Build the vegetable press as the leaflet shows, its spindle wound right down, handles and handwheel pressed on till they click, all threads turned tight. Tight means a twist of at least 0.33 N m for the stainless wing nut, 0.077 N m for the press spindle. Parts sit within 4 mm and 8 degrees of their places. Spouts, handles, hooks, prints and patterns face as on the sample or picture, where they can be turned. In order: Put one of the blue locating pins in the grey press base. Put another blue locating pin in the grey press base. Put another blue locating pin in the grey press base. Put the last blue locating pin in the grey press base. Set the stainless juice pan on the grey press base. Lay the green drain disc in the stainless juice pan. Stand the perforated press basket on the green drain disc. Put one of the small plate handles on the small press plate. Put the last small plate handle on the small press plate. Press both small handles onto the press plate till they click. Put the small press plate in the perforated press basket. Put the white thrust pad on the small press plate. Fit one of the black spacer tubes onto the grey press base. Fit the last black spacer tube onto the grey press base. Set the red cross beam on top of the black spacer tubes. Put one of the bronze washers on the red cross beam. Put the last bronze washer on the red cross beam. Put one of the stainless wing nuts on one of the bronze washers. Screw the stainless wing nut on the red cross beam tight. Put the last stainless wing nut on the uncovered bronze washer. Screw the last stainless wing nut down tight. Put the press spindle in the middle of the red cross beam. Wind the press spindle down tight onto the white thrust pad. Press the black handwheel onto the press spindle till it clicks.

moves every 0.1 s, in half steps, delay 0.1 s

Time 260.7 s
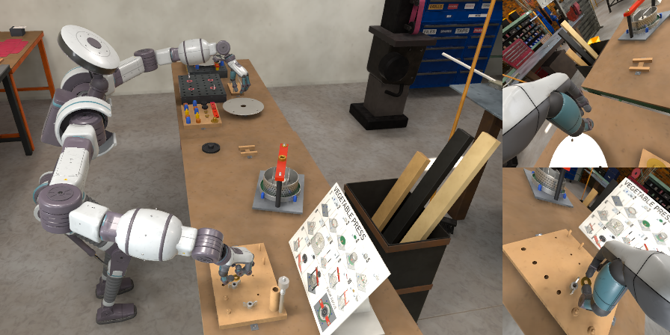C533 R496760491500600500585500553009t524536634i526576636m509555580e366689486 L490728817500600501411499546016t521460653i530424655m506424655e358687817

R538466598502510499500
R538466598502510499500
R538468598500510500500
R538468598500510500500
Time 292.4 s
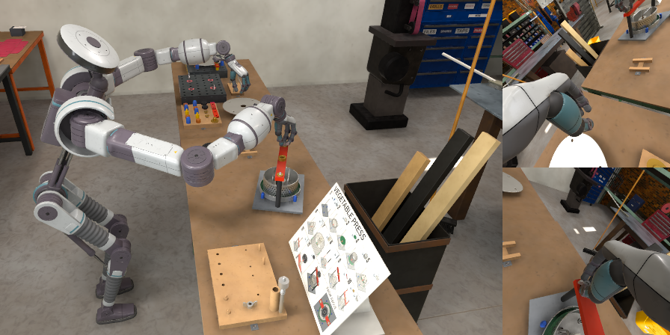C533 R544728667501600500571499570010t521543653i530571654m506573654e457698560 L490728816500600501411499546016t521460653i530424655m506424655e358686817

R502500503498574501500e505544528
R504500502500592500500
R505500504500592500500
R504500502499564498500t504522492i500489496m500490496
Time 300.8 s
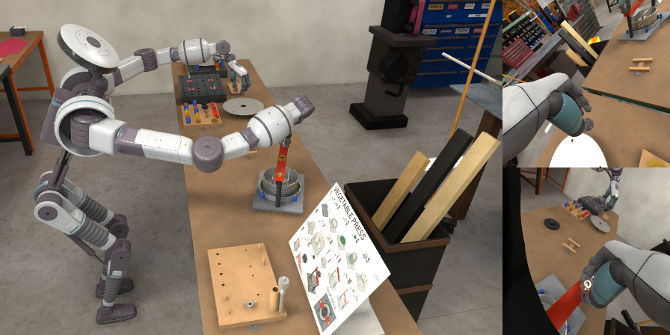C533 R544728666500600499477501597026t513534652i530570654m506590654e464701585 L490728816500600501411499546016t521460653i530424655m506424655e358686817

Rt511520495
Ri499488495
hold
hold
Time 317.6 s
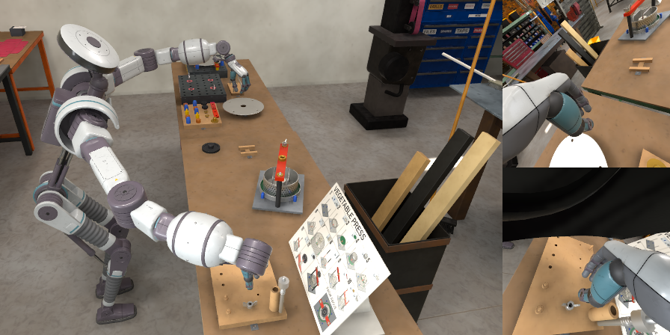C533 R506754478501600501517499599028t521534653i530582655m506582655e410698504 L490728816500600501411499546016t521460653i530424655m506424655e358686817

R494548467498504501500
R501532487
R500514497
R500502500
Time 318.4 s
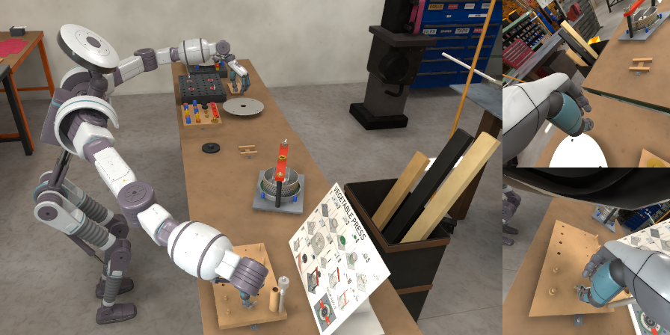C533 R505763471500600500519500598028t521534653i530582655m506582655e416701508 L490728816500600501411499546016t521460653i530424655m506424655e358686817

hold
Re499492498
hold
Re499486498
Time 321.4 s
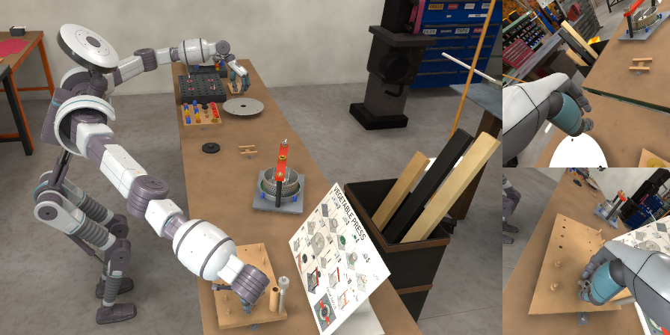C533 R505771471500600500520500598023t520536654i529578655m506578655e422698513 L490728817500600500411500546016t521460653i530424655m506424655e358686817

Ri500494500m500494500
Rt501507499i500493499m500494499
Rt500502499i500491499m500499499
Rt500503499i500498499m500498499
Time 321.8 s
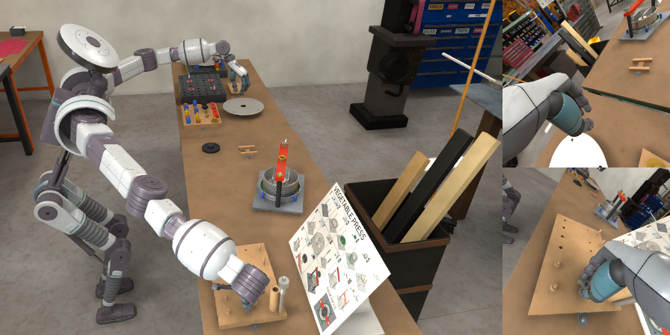C533 R505771471499600500519500598013t521540654i529573655m506573655e422698512 L490728817500600500411500546016t521460653i530424655m506424655e358686817

Rt500507499i500496499m500497499
R500506497t501512497i500495498m500496499
R500502497t501513497i500493498m501495499
Rm501495498
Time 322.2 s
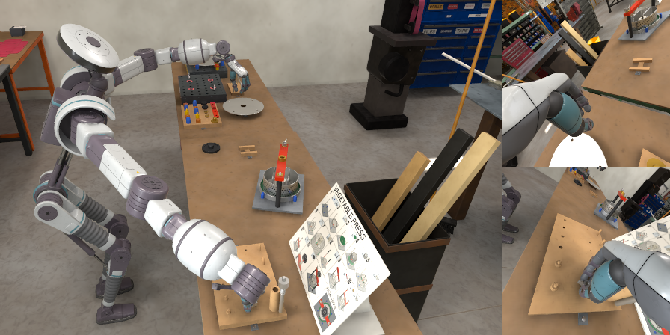C533 R505771471499600500519500598011t521541654i530572655m505572655e422698512 L490728817500600500411500546016t521460653i530424655m506424655e358686817

R500500500
R500488500
R502474503500502500500t500510497i500494498
R506466518500508500500t500508498i500495498m500496498
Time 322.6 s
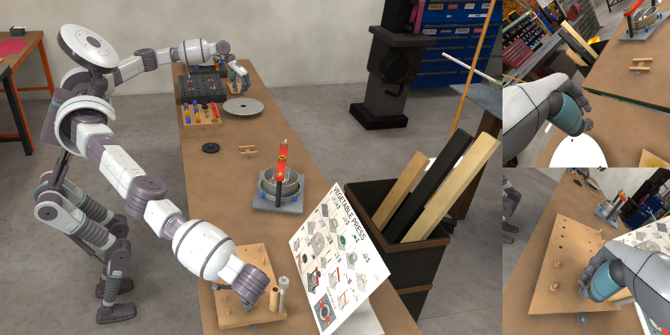C533 R505770471499600500519500598010t522541654i530572655m506572655e421697511 L490728816500600501411499546016t521460653i530424655m506424655e358686817

R509462537500516500500
R513460557502526499500t500509497
R517458576500532497500t501511497i499494498
R520460587500536497500m500495498
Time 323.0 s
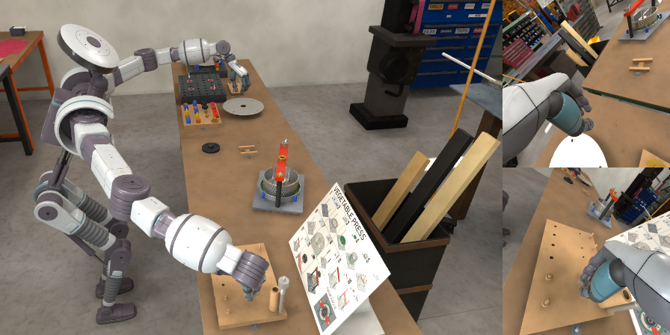C533 R507762478499600500530501595011t521541654i530571655m506572655e408691502 L490728816500600500411499546016t521460653i530424655m506424655e358686817

R523462591502538499500
R525464590502540499500
R525466590503540498500
R522468590502540496500
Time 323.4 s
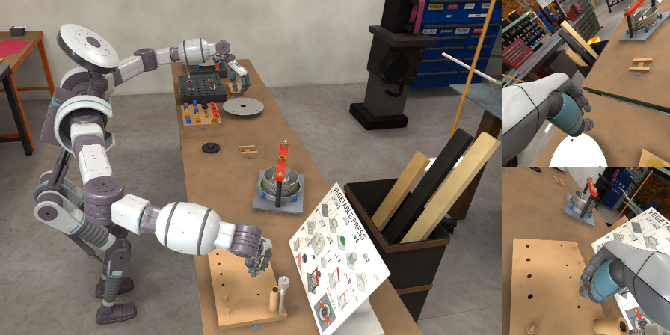C533 R511754496499600499554502584010t522541654i530572655m505572655e393688494 L490728817500600500411499546016t521460653i530424655m506424655e358686817

R522468590500538497500
R522470590502538499500
R522470590502538499500
R522472587502538499500
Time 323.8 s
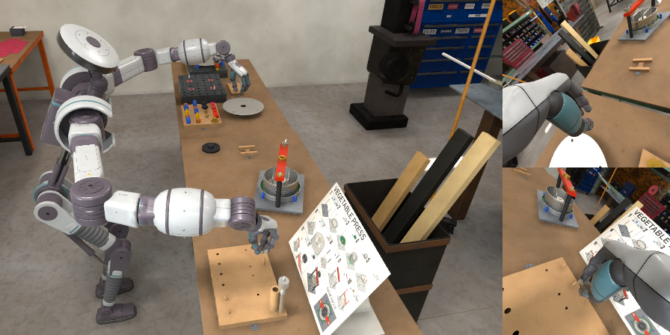C533 R515748515499600499576501566010t522541654i530572655m505572655e387687492 L490728816500600501411499546016t521460653i530424655m506424655e358686817

R522470587502538499500
R524470589502538499500
R522470590500538497500
R522470590500540497500
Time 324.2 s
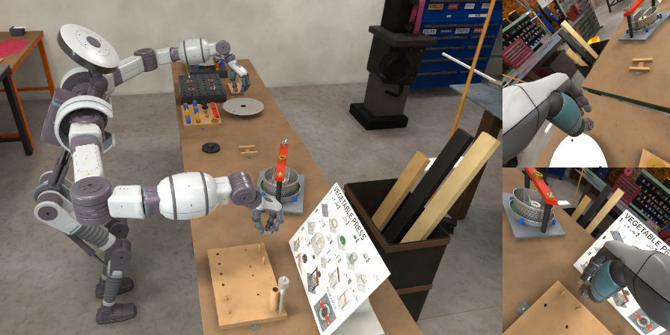C533 R520742534499600500591501542010t522541654i530572655m505572655e388686492 L490728816500600501411499546016t521460653i530424655m506424655e358686817

R522472590500540500500
R524472589500538500500
R524472589500538500500e557494526 Le498500501
R524470589500538500500
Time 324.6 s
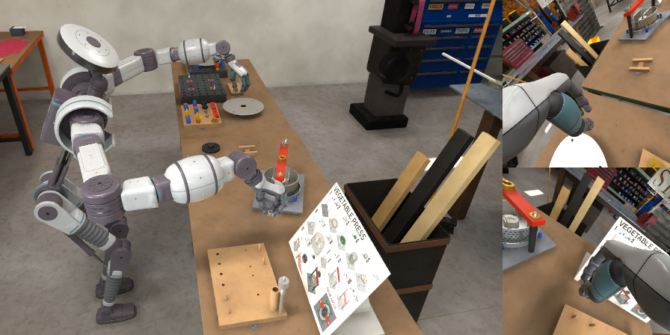C533 R524736552500600500599500516010t522541654i530572655m505572655e396686496 L490728816500600501411499546016t521460653i530424655m506424655e358686817

R525466590500540500500
R524472593500540500500t500511497
R524476589500540500500
R522474590499538498500
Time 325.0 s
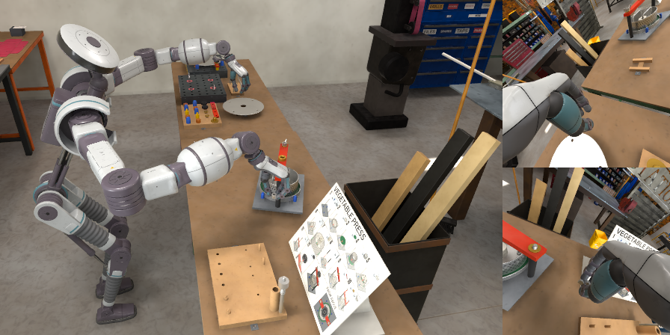C533 R528729571500600501599500488010t522541654i530572655m505572655e410685503 L490728816500600501411499546016t521460653i530424655m506424655e358686817

R522474590499538498500e583482561
R522478590498538501500e583476569
R524480589498538501500
R520486584498536501500
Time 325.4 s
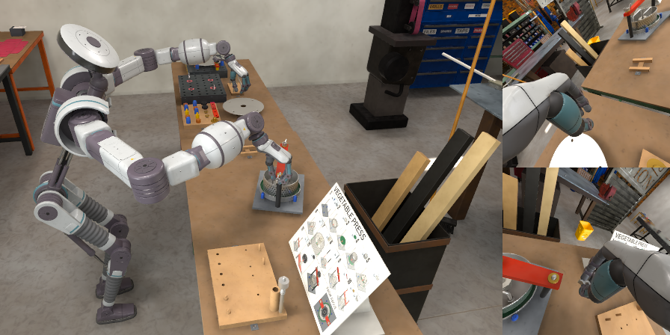C533 R533724589501600501592500461010t521541654i530572655m505572655e427681516 L490728816500600501411499546016t521460653i530424655m506424655e358686817

R517496576498532501500
R515502556500524500500
R509512530500512500500
R501514509500504500500
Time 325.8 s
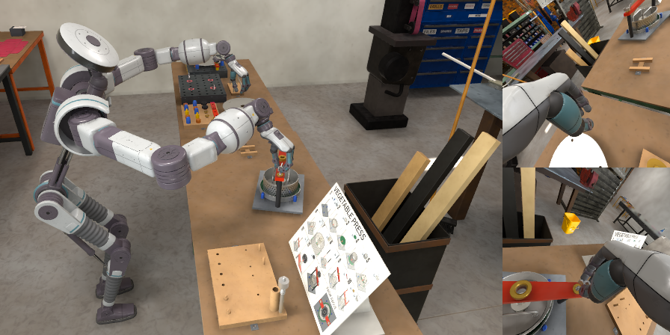C533 R536722605501600501580500441010t521541654i530572655m505572655e440680531 L490728817500600501411499546016t521460653i530424655m506424655e358685816

Rt499509497i500495498m501496498
R499502498t499508498
hold
Ri500496499
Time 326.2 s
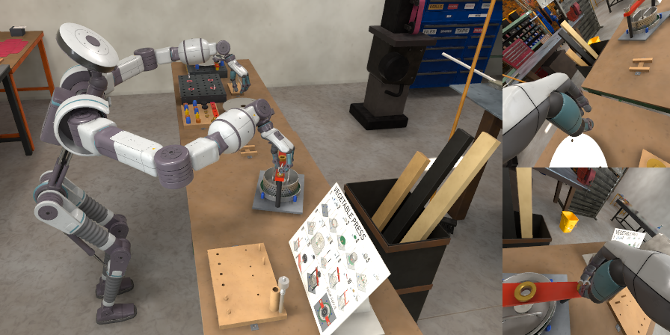C533 R536724606501600501579500439011t521541653i530571655m506572655e441680532 L490728816500600501411499546016t521460653i530424655m506424655e358685816

hold
R500500500
hold
hold
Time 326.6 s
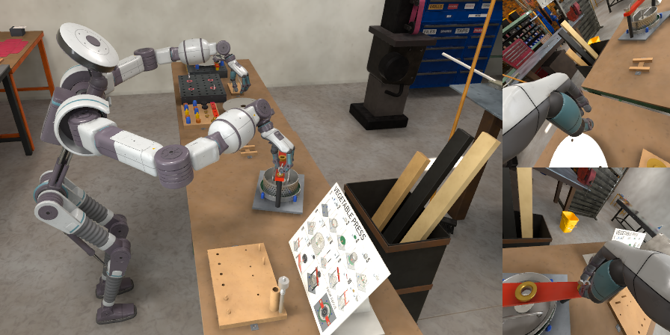C533 R537724606501600501579500439011t521541654i530572655m506572655e441681532 L490728817500600501411499546016t521460653i530424655m506424655e358685817

R499500498
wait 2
R500506500498500501500
R500510500
R500508500
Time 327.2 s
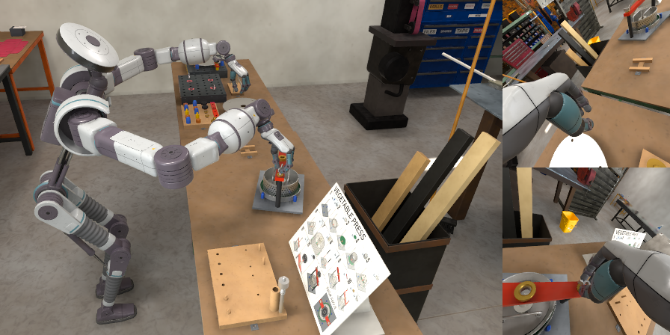C533 R536725605501600501579500439011t521541654i530572655m506572655e441681532 L490728816500600501411499546016t521460653i530424655m506424655e358685817

R500504500
R500508500e500492500
R500512500e500494500
Re500500500
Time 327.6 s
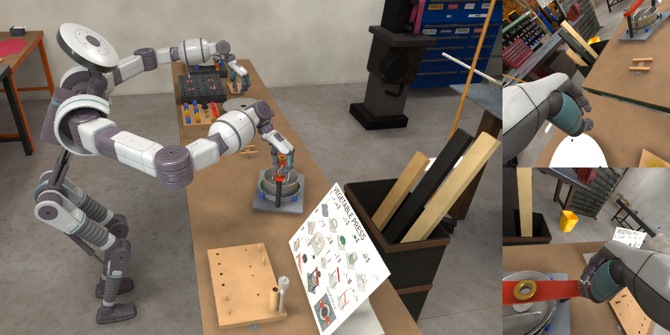C533 R536727606500600500579500439011t521541654i530572655m506572655e442681532 L490728816500600501411499546016t521460653i530424655m506424655e358686817

hold
Rt501510497i500494498
Rt501511497m500495498
Rt500509498i500495499m500496499
Rt500503500i500499500m500499500
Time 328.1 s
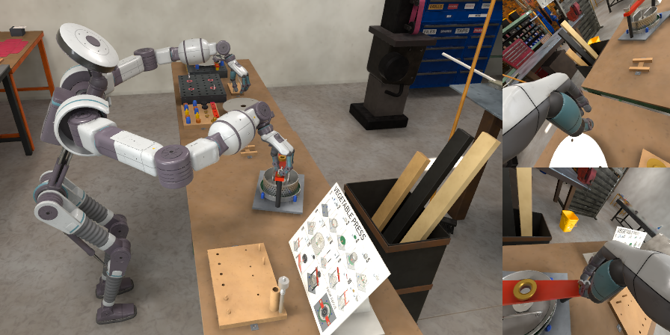C533 R536727606500600500579500439011t521541654i530572655m506573655e441680532 L490728817500600501411499546016t521460653i530424655m506424655e358686817

Rt500499500i500501500m500501500
Rt500499500
Rt500499500i500501500m500501500
Rt500499500i500501500m500501500
Rt500497500i499504500m500504500
Rt500493499i499509499m500508499
Rt500491499i499511499m500511499
R500500500t500490500i500511500m500511500
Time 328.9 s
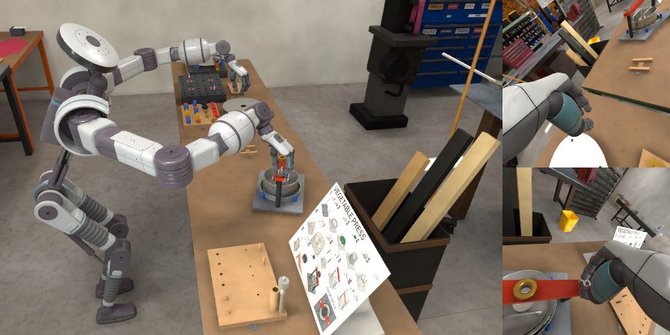C533 R536728606500600500579500439020t521537654i530576655m506577655e441681532 L490728816500600501411499546016t521460653i530424655m506424655e358686817

Rt500490500i500510500m500510500
Rt500494500i500507500m500507500
Ri500504500m500504500
hold
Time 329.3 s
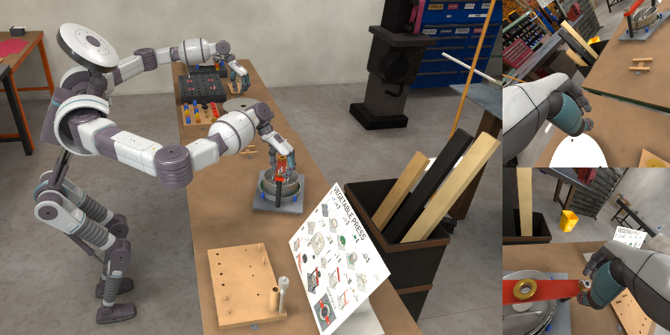C533 R536728606500600500579500439044t521526653i530589654m506590654e441681532 L490728816500600501411499546016t521460653i530424655m506424655e358686817

hold
hold
R516496501e510510510 Le504510502
R532492504
R550494499
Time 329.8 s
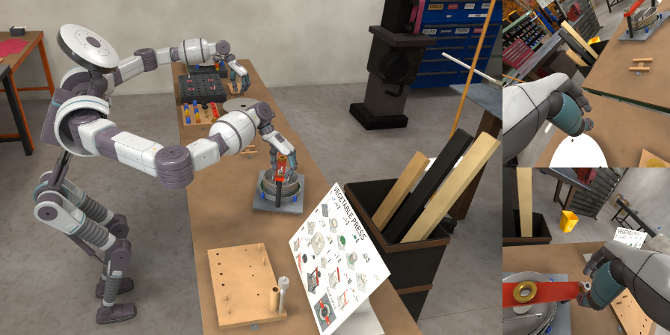C533 R538727606500600500579500439046t521525653i530591654m506591654e442681533 L490728816499600501411499546016t521460653i530424655m506424655e358686817

R558492488
R543504464
R525502445t502502500
R496500439t502504500e471496462
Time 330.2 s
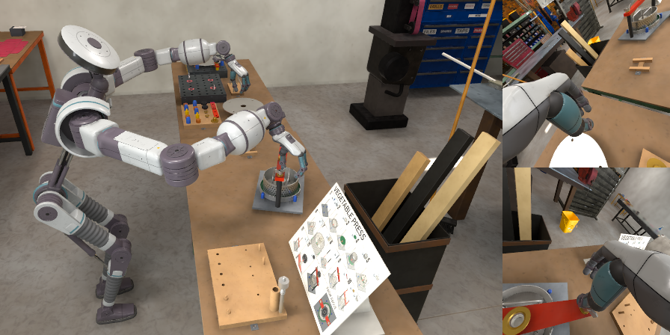C533 R548726602500600500580500439050t520521653i530591654m506591654e445682537 L490728817500600501411499546016t521460653i530424655m506424655e358687817

R469502446
R448500471t498505499
R437504498t496503499
R449502531500500500500t496500500
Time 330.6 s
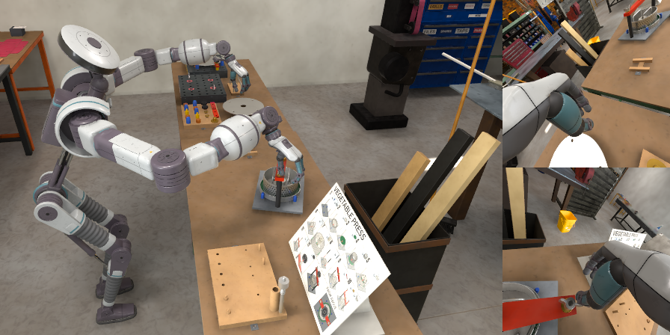C533 R542726594501600501579500439043t524528653i530591654m506591654e439682529 L490728816500600501411499546016t521460653i530424655m506424655e358687817

R471502552t497497500
R504500561t498496501
R531502554t500495501e538492547
R551502530t501495501e533488543
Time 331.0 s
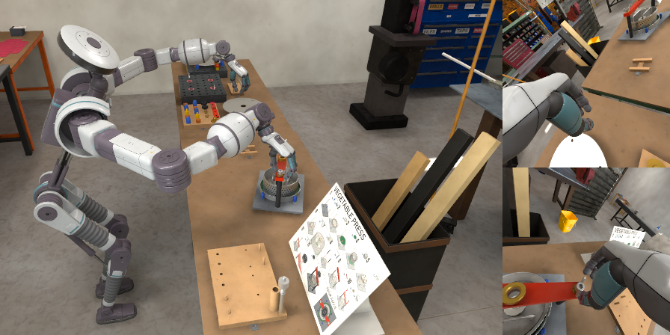C533 R538727603501600500579500439043t518528653i530591654m506591654e440683530 L490728816500600501411499546016t521460653i530424655m506424655e358687817

R558500503t503495501e527496535
R549500473t505498500e507498510
R531502451
R504496440t504504500
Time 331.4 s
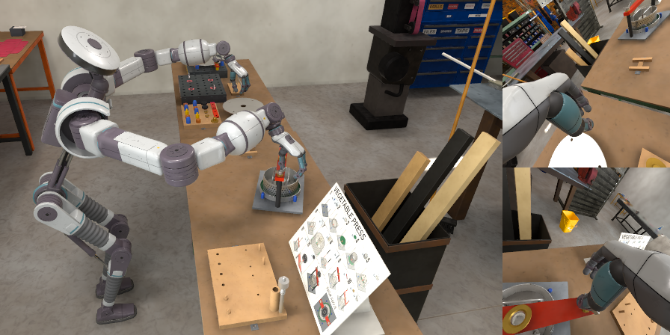C533 R548727603500600500579500439052t520519654i530591654m506591654e445682537 L490728817500600501411499546016t521460653i530424655m506424655e358688817

R474504442t502507499
R450504464t496507499
R439504490t494504499
R446500524t494501500
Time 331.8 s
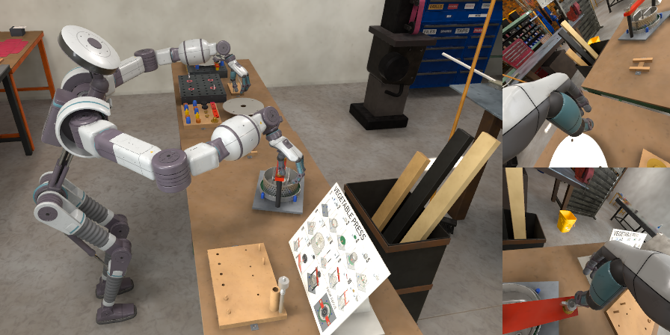C533 R542727594501600501579500438044t526527653i530591654m506591654e440682529 L490728816500600501411499546016t521460653i530424655m506424655e358687817

R463500548t495498500e503494505
R495500562t497497501
R526500558t498496501
R549504534t500495501
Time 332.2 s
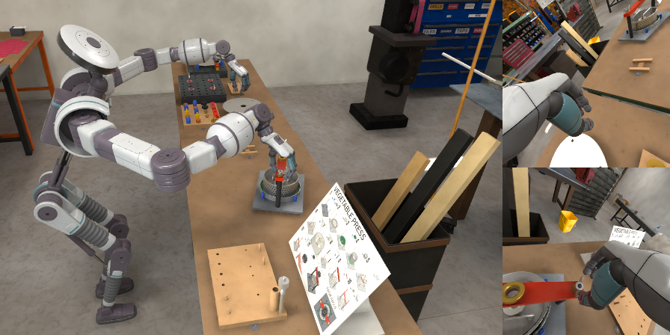C533 R537727602501600500579500439043t519528653i530591654m506591654e439682529 L490728816500600501411500546016t521460653i530424655m506424655e358686817

R560502509t502495501
R553502477t504497500
R536500455t506500500e495498493
R507500441t506504500e480498472
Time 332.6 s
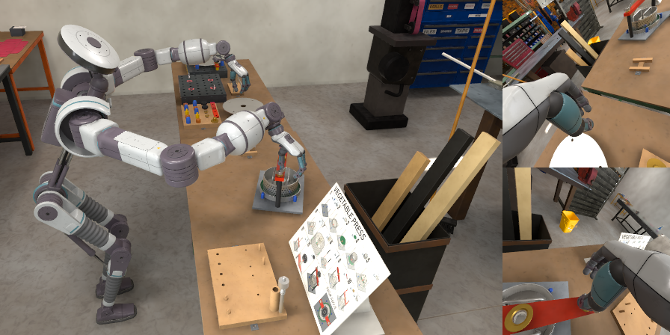C533 R547727603500600500579500439053t519518654i530591654m506591654e445682537 L490728817500600501411499546016t521460653i530424655m506424655e358687817

R480502441t502507500e466500455
R456502458t497508499
R440502481t492505499
R443502516t492501499
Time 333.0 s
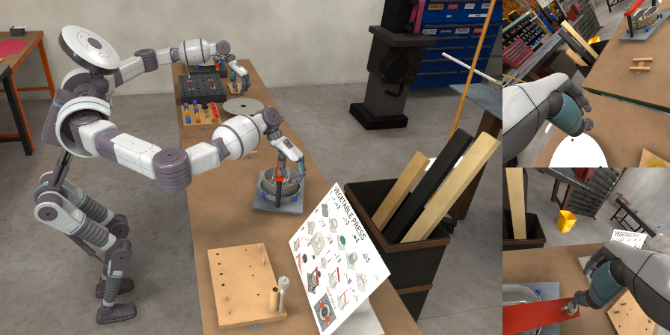C533 R543727594501600501579500438044t527527653i530591654m506591654e440682530 L490728817500600500411499546016t521460653i530424655m506424655e358687817

R457502543t493498500
R490502561t496496500
R518502561t498495501e534492542
R545502539t500494501e534488545
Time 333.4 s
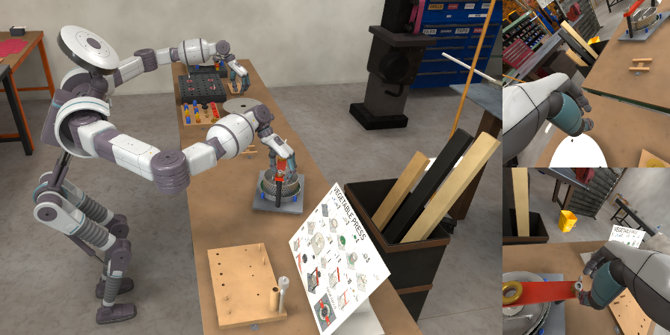C533 R537727602501600501579500439042t518529652i530591654m506591654e439683529 L490728816500600501411499546016t521460653i530424655m506424655e358687817

R558500516t502494501
R554500483t505496501
R542502458t506500500
R516500442t506503500
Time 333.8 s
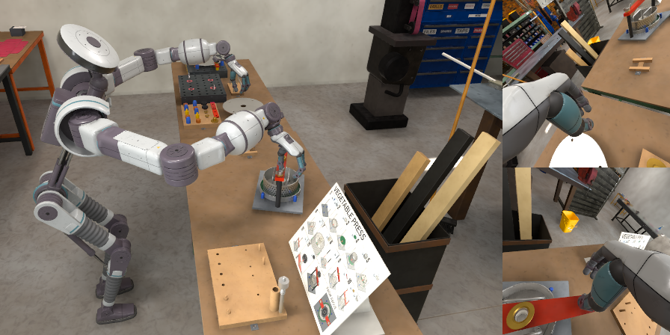C533 R547727604500600500579500439052t518519654i530591654m506591654e445682537 L490728817500600501411499546016t521460653i530424655m506424655e358686817

R486502439t503507500
R458502454t499508500
R441502476t493506499
R441500510t493502499e481498477
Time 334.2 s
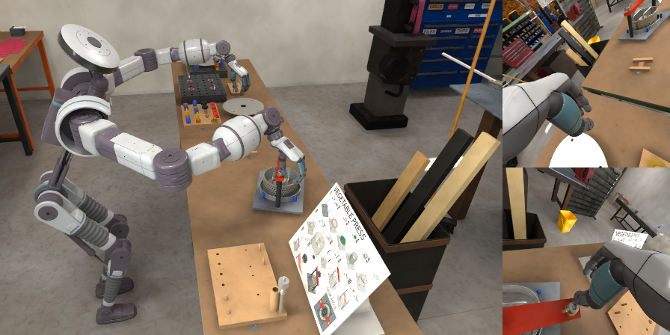C533 R544728594501600501579500438044t527527654i530591654m506591654e440683530 L490728817500600500411499546016t521460653i530424655m506424655e358686817

R454500535t493498500e498492497
R477500543t495496500
R497500537t497495501
R502502520t499494501
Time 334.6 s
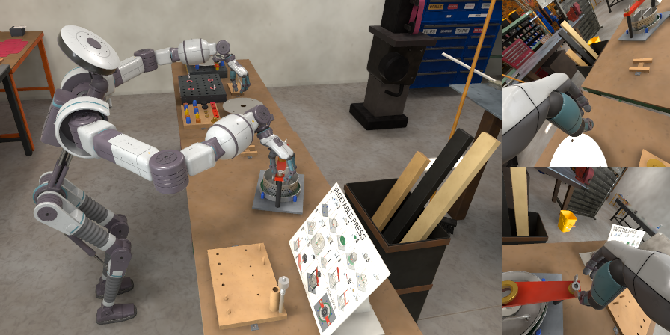C533 R536727600501600500579499439042t519529653i530591654m506591654e438682528 L490728816500600501411500546016t521460653i530424655m506424655e358687817

Rt501493501
Rt503492501
Rt504493501
Rt504495500
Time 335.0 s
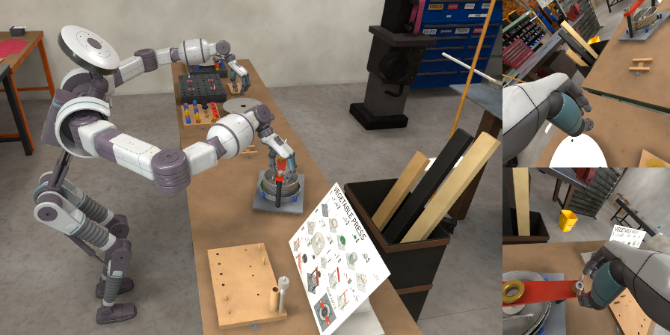C533 R536728601500600500579500439046t518525653i530591654m506591654e439682529 L490728816500600501411499546016t521460653i530424655m506424655e358687817

Rt504495500
R501498502t505496500
R500484503500498500500t505496501
R500470507500494500500t504499501i500499500m500498500
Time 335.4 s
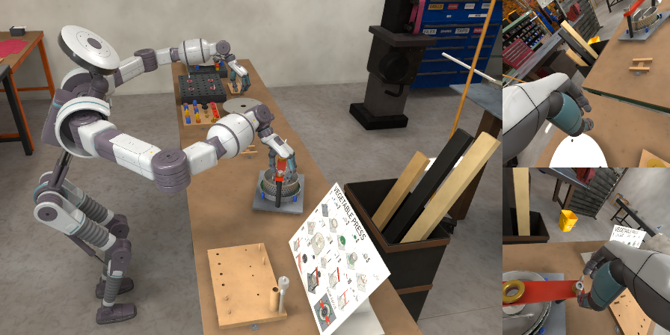C533 R536727601500600500579500439047t519524653i530591654m506591654e439682529 L490728816500600501411499546016t521460653i530424655m506424655e358687817

R500470514500482500500t502505500i500496500m500495500
R501480519500472500500t501502500
R500492517500466500500i500496500m500495500
R500496514502462499500t500501500i501500500m500501500
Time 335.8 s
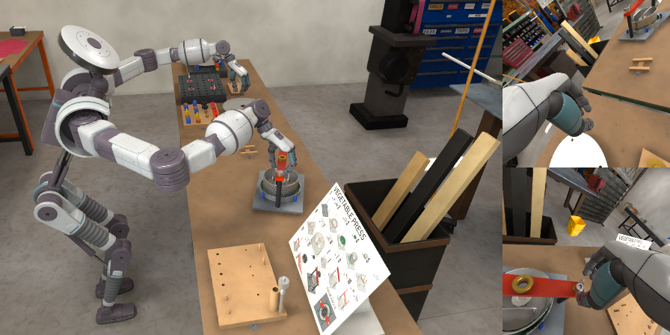C533 R536722604500600500588499452042t522525653i530587654m506587654e439681529 L490728817500600500411499546016t521460653i530424655m506424655e358687817

R499500508503450500500t500508499i500497500m500499500e475502471
R497500502501434502500t500502500i500499500m500499500
R496500498500426500500t500504500i500497500
R499496498502426499500i500499500e462502463
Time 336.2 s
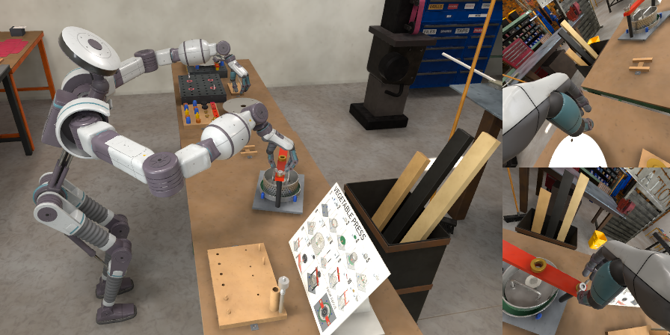C533 R536722606500600499600500490037t522529653i530585654m506585654e434682523 L490728816500600501411499546016t521460653i530424655m506424655e359688817

R498500497503426500500t501511498i500494499m500497499
R499498498503424500500t500501500i500499500m500499500
R499506498503424500500t500503500i500499500m500499500
R500502497503430500500t499497501i500503501m500501501
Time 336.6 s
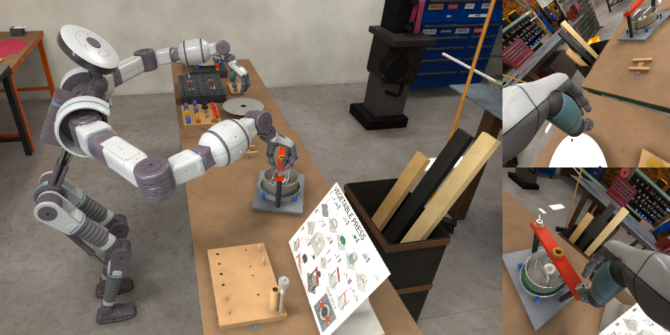C533 R535722606500600499590500543029t522534653i530582654m506583654e429683518 L490728816500600501411499546016t521460653i530424655m506424655e358687817

R502512496503456500500
R500526497
R499532498
R500528500
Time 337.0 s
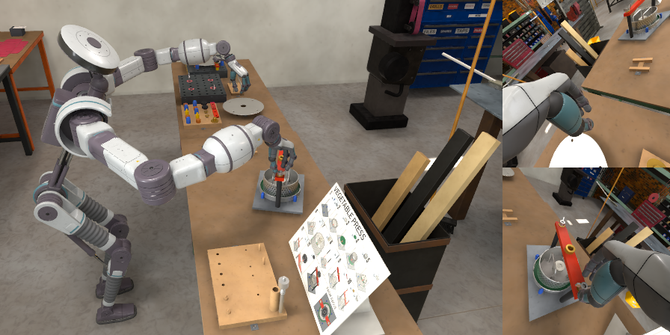C533 R535726606500600500576500565032t521532653i530584655m506584655e428686517 L490728816500600501411499546016t521460653i530424655m506424655e358687817

R500518500
hold
hold
Rt500503500i500497500m500498500
Rt500506500i500494500m500494500
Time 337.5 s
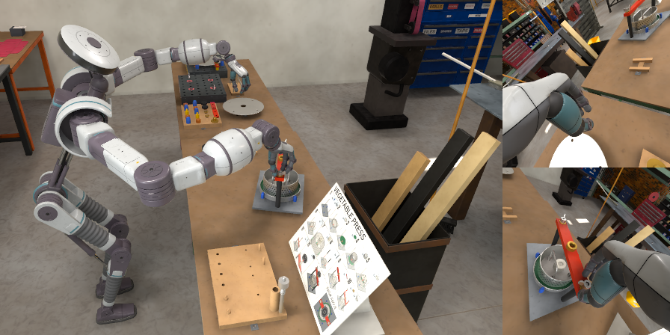C533 R535729606500600500576500565032t521532653i530584655m506584655e428687517 L490728816500600501411499546016t521460653i530424655m506424655e358687817

hold
Rt500505500i500494500m500494500
Rt500504500i500494500m500494500
Rt500504500i500494500m500494500
